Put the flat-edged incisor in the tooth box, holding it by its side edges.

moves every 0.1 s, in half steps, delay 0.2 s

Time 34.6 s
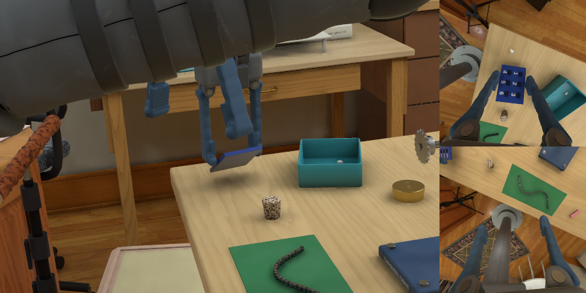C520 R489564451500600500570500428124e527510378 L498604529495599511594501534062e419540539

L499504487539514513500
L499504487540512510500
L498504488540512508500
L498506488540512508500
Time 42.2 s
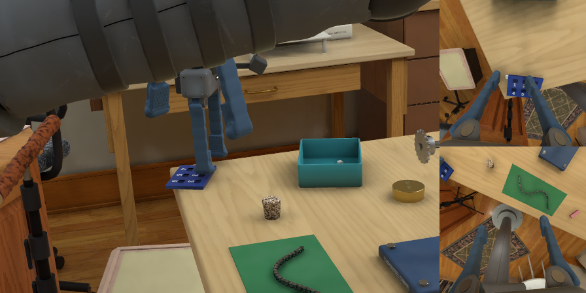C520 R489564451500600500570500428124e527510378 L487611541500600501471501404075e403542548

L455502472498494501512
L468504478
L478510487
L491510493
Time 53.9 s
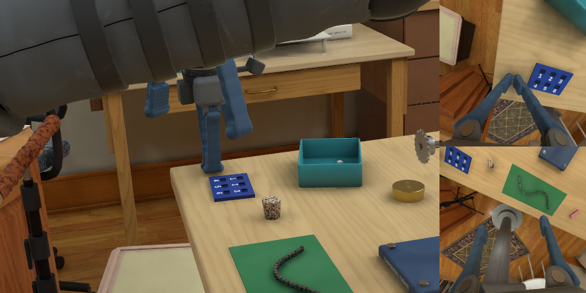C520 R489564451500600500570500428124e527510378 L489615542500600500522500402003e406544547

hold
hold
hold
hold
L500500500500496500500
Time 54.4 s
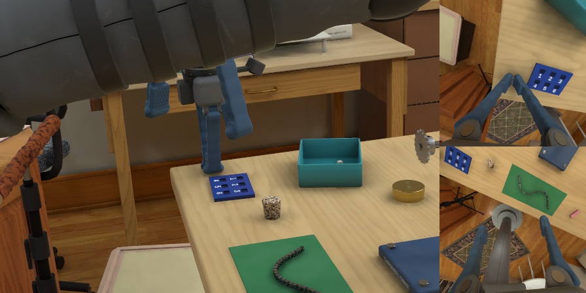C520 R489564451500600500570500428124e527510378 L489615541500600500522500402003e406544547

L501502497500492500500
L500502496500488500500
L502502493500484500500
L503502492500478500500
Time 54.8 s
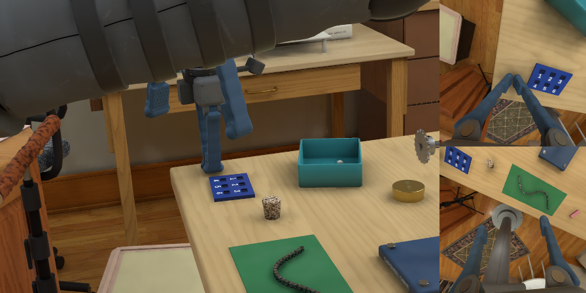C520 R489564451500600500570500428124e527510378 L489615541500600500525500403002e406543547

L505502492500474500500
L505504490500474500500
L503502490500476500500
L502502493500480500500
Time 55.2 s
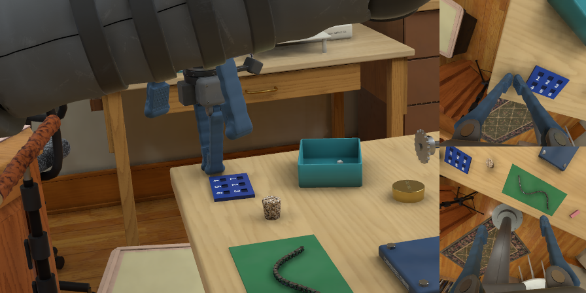C520 R489564451500600500570500428124e527510378 L489615540500600500537500407004e407543547

L502502495500486500500
hold
hold
hold
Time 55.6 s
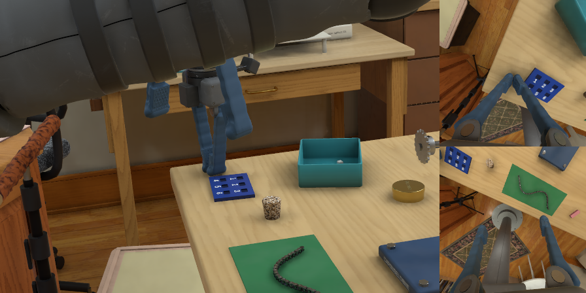C520 R489564451500600500570500428124e527510378 L490615539500600500548500412003e407542546

hold
hold
hold
L500500500
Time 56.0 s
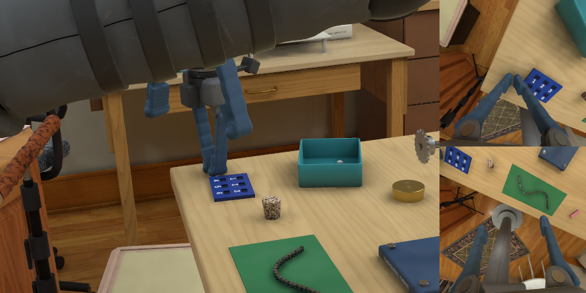C520 R489564451500600500570500428124e527510378 L490615538500600500548500412003e407542546

hold
hold
hold
hold
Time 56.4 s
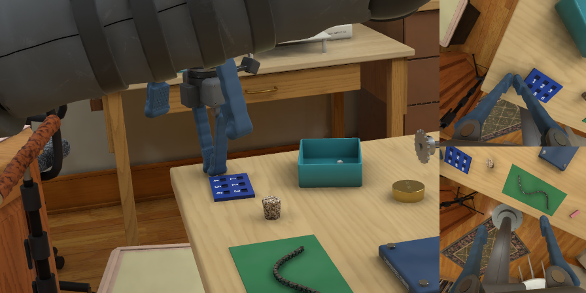C520 R489564451500600500570500428124e527510378 L490615538500600500548500412003e407542546

hold
L501500502500494500500
L499502503500488500500
L498502505499480498500
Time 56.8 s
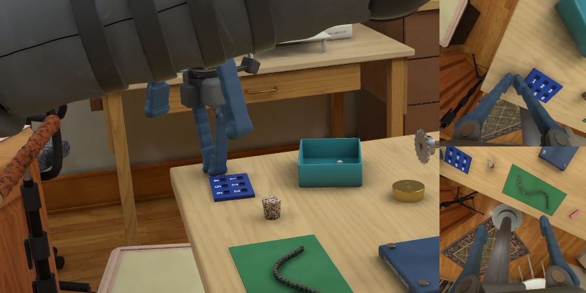C520 R489564451500600500570500428124e527510378 L490615538500600500549500413003e407542546

L497502508499472498500
L495502510500464500500
L497502510500460500500
L495504510500458500500
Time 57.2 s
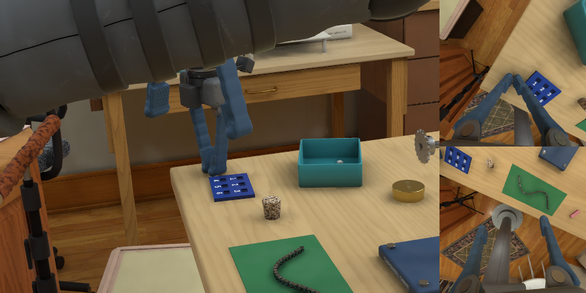C520 R489564451500600500570500428124e527510378 L490615540500600500562500421003e406542547

L495504510500458500500
L493504509500458500500
L491504510500456500500
L489504511500456500500
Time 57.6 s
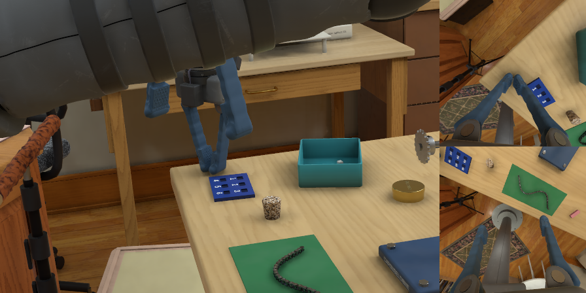C520 R489564451500600500570500428124e527510378 L489615541501600500580499439003e406541548

L489504511501458502500
L490506508501460502500
L492506507501462502500
L491506505500470500500
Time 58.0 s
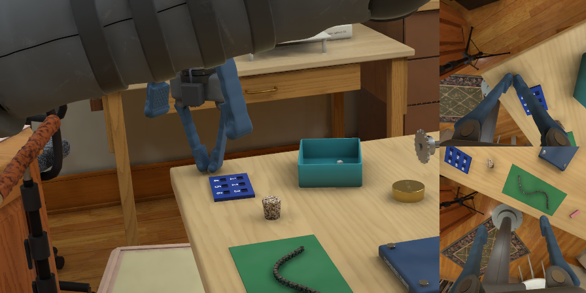C520 R489564451500600500570500428124e527510378 L487614543500600500594500465003e404539548

L493504505500478500500
hold
hold
hold
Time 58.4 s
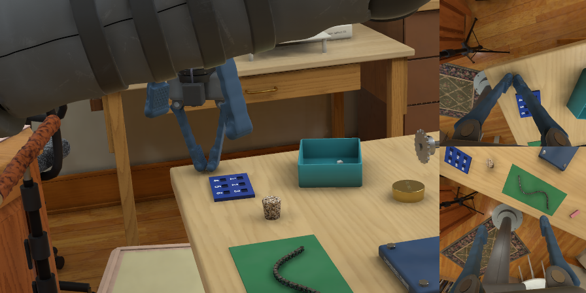C520 R489564451500600500570500428124e527510378 L486615543501600500597499477003e403539549

hold
L500504500
L502504499
L505504496
L509504495
L510502492
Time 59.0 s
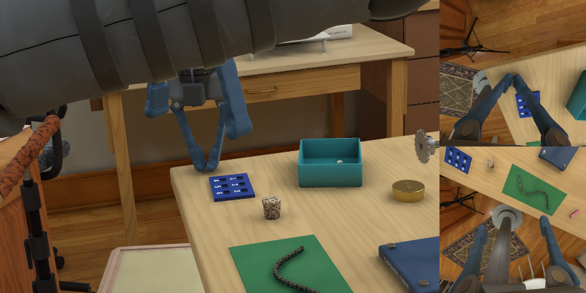C520 R489564451500600500570500428124e527510378 L487615543501600500597500477003e404539549

L514504491
L512502491500500500500
L510502492
L508502493
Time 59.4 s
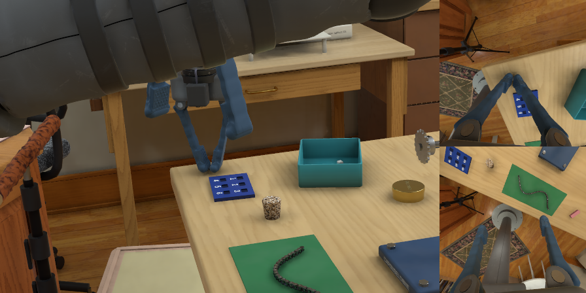C520 R489564451500600500570500428124e527510378 L488615542500600500597500477003e406539548

L506502493
hold
hold
hold
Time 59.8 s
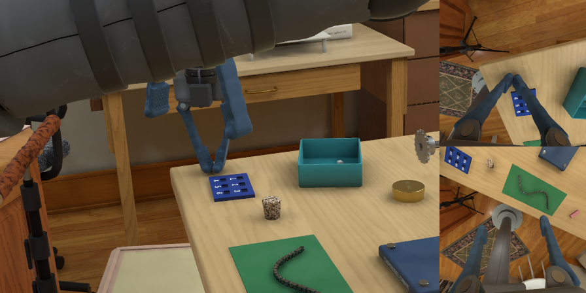C520 R489564451500600500570500428124e527510378 L489614541500600500597500477001e407539547

hold
L500500500
hold
hold
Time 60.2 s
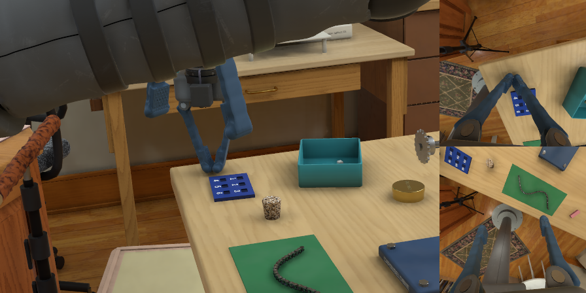C520 R489564451500600500570500428124e527510378 L489614541500600500597500477000e407539547

hold
L500500500500500500507
hold
hold
hold
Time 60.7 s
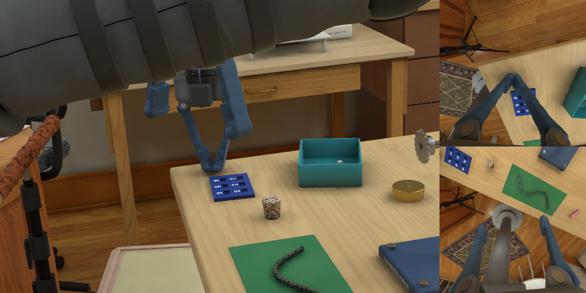C520 R489564451500600500570500428124e527510378 L489614541500600500597500477000e407539547

hold
hold
hold
hold
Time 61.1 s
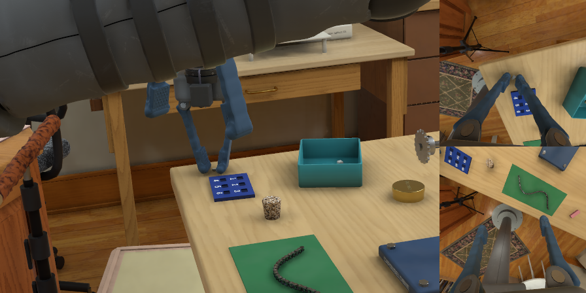C520 R489564451500600500570500428124e527510378 L489614541500600500597500477013e407539547

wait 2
L502502499500504500500
L502504499500510500500
L504504499500520500500
L502502499500528500500
L502502499500534500500
L500502500500538500500
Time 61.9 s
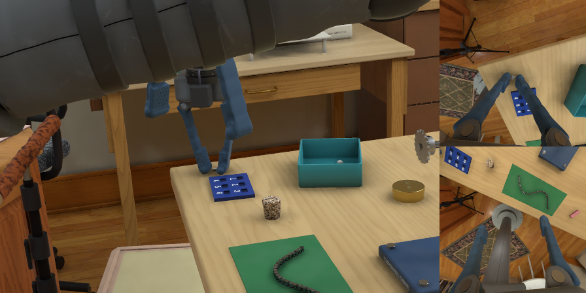C520 R489564451500600500570500428124e527510378 L490615541500600500595500469013e407539547

L503502501500540500500
L503502501500540500500
L503502501500538500500
L501502502500534500500
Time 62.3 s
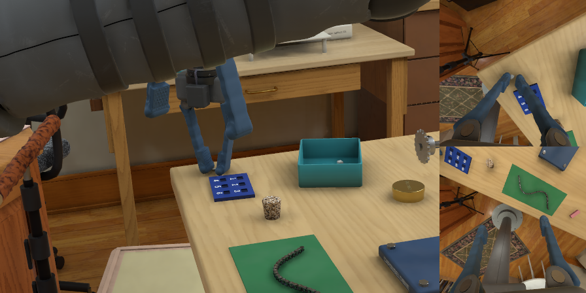C520 R489564451500600500570500428124e527510378 L490615541500600500586500448013e407541547

L500502500500528500500
L500502500500520500500
hold
hold
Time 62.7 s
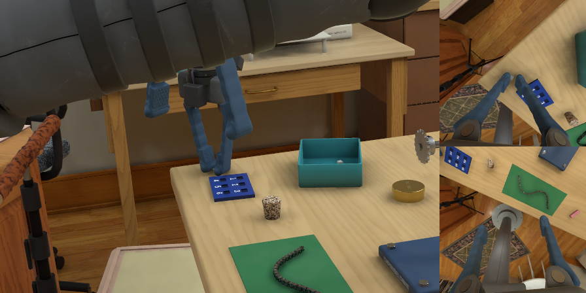C520 R489564451500600500570500428124e527510378 L490615541500600500574500433013e407542546

hold
L500502500500500500494
L500504500
hold
hold
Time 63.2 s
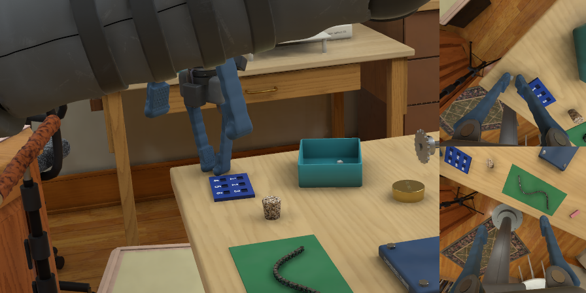C520 R489564451500600500570500428124e527510378 L490615541500600500572500430013e407542546

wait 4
L500504500
hold
hold
hold
L498504501500498500500
L495504504500496500500
L494504507500492500500
L491504510500488500500
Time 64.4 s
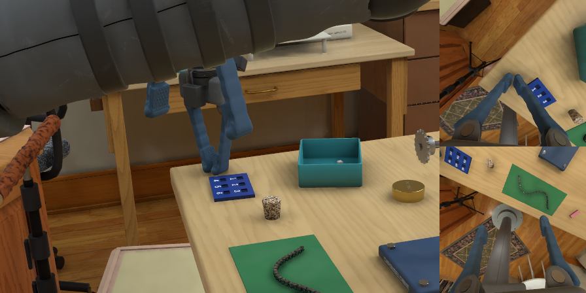C520 R489564451500600500570500428124e527510378 L490615541500600500572500431004e407542547

L488506509501484502500
L488504509500478500500
L488506509500474500500
L488504509500472500500
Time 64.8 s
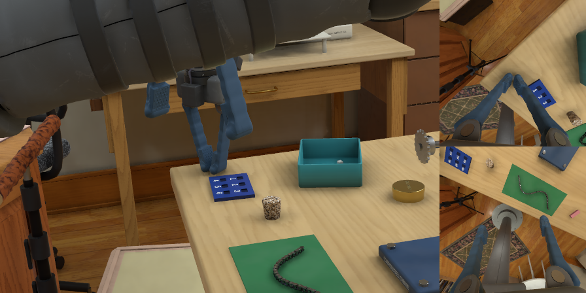C520 R489564451500600500570500428124e527510378 L489615542500600500577500436004e406542547

L488506509499470503500
L488506507498470501500
L486506508498470501500
L487504505500472500500
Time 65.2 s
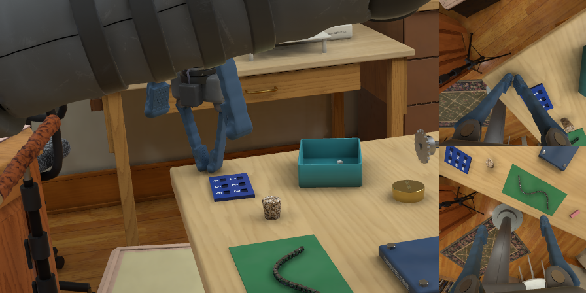C520 R489564451500600500570500428124e527510378 L487615543500600500587500450004e404541548

L487506505501474502500
L489506504501478502500
L493506503500484500500
hold
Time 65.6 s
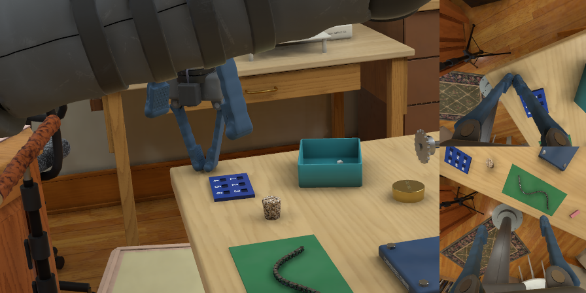C520 R489564451500600500570500428124e527510378 L485615544500600500594500465004e402540549

hold
L498506501
hold
hold
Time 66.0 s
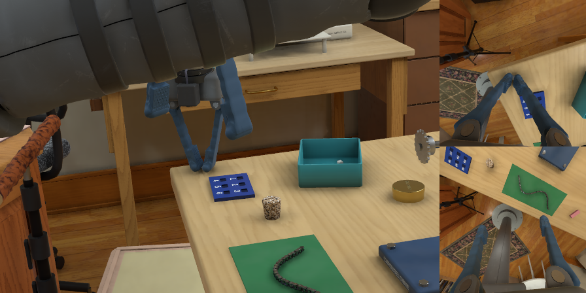C520 R489564451500600500570500428124e527510378 L485615544501600500595499470004e401540550

L498504501499494503500
L496504501499490503500
L493504503500482500500
L491504504500476500500
L487504505500468500500
L487504505500466500500e490488506
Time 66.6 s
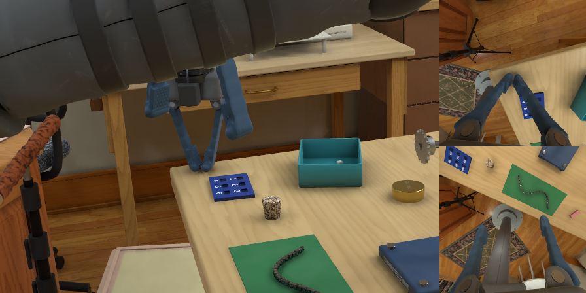C520 R489564451500600500570500428124e527510378 L484615545500600500597500477004e401540550

L484504504500464500500
L484504502500466500500
L484504502500466500500
L485502501500466500500
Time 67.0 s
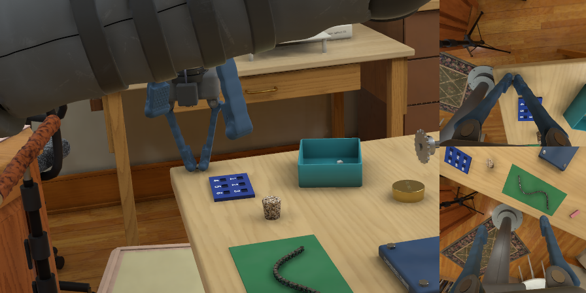C520 R489564451500600500570500428124e527510378 L482615545501600500600499497003e398538551

L485504501498464501500
L485504499498464501500
L485504499499464503500
L486504497501466502500
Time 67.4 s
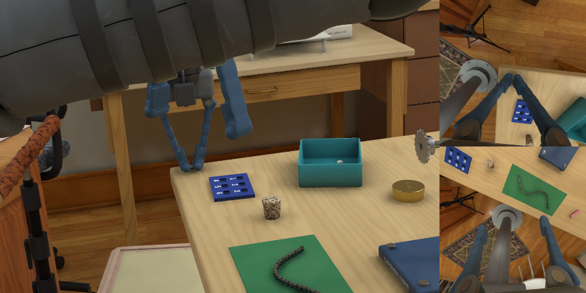C520 R489564451500600500570500428124e527510378 L479615546501600500598499519004e396536553

L494504500500466500500
L501504502500466500500
L509502507500466500500
L512502508500468500500
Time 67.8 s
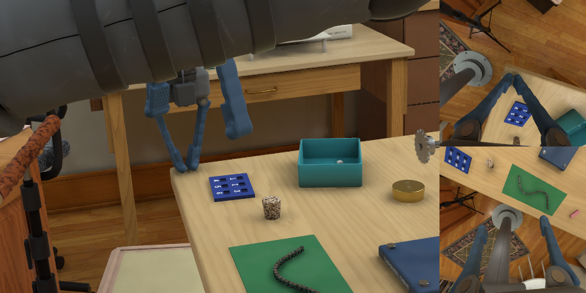C520 R489564451500600500570500428124e527510378 L477615545500600500592500539004e395535553

L512504510500470500500
L512504508500472500500
L509504507500478500500
L507504506500484500500
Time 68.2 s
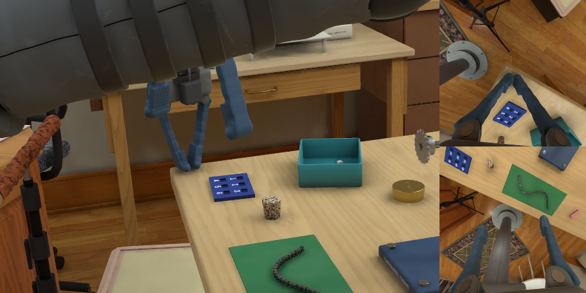C520 R489564451500600500570500428124e527510378 L479615547500600500583500556004e397534552

hold
hold
hold
L500504500499496498500
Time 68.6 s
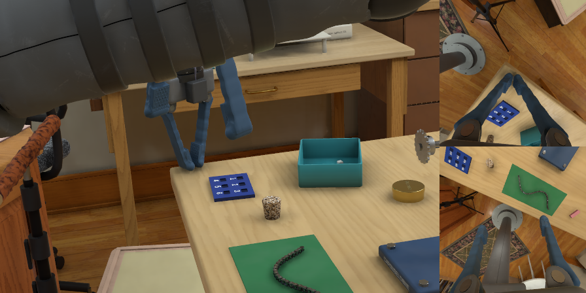C520 R489564451500600500570500428124e527510378 L480615548500600500577500563003e398534552

L497502499499492498500
L495502498500486500500
L492502495500480500500
L491504493500474500500
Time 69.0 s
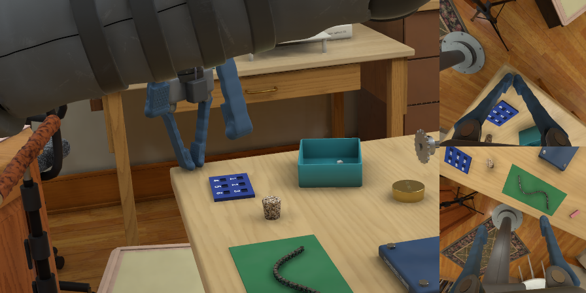C520 R489564451500600500570500428124e527510378 L480615548501600500575499566003e397534552

L490502491500470500500
L490502491498470501500
L493502494498480501500
hold
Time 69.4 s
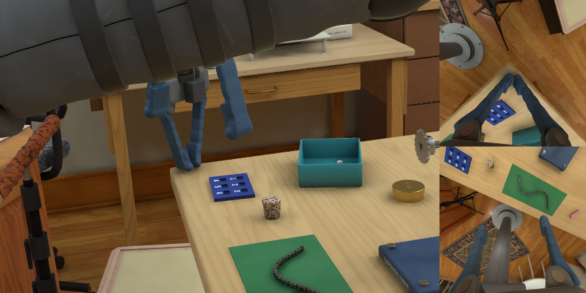C520 R489564451500600500570500428124e527510378 L478615546501600501564499577004e396533553

hold
hold
L500500500
hold
hold
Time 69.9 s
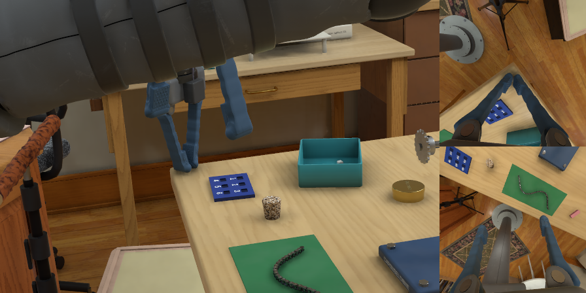C520 R489564451500600500570500428124e527510378 L477615546500600500559500581003e396533553

hold
hold
L500500500500500500510
hold
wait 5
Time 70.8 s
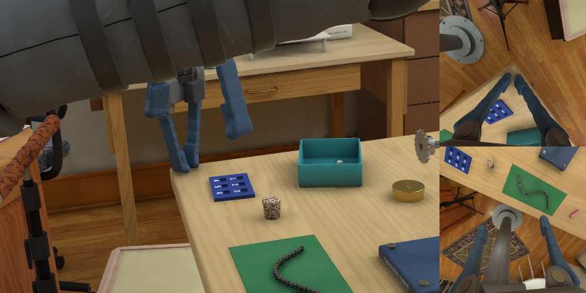C520 R489564451500600500570500428124e527510378 L477615546500600500559500581016e396533553

L500500500504500505500
L502498499508500510500
L502496499513500517500
L504496499517500523500
L504496499520500529500
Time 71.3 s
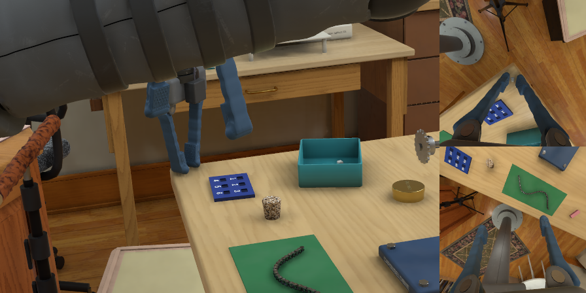C520 R489564451500600500570500428124e527510378 L477615546495600504559500581016e399531552

L504496499523500532500
L503496497524500534500
L503494497526500533500
L503494497526500533500
